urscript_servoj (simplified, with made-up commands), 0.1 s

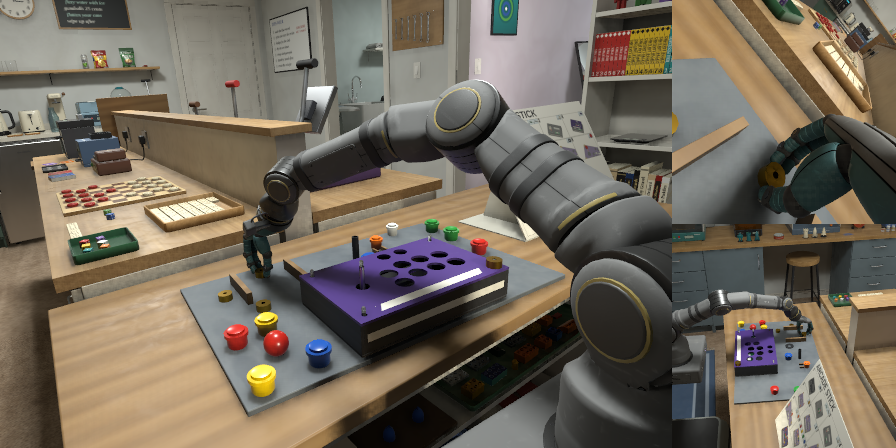R joints 14 56 43 67 -56 35 31, 677 130 22, 0 0 -100, 99 17 0, 21, tips 13 21 104, 20 55 105, 5 55 105. Torso joints 447. Base. Camera -64 377 358, 83 -47 -31, -51 -86 -6
servoj([0.2455, 0.9801, 0.7511, 1.1753, -0.9831, 0.6083, 0.5371])
rq_move(190)
set_thumb([0.013, 0.021, 0.104])
set_index([0.020, 0.055, 0.105])
set_middle([0.005, 0.055, 0.105])
set_torso([0.447])
set_base([0.000, 0.000, 0.0000])

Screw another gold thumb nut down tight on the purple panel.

servoj([0.2645, 0.9772, 0.7816, 1.1688, -0.9642, 0.6259, 0.4825])
rq_move(237)
set_thumb([0.013, 0.025, 0.103])
set_index([0.020, 0.053, 0.104])
set_middle([0.005, 0.054, 0.105])
set_base([0.000, 0.000, 0.0002])
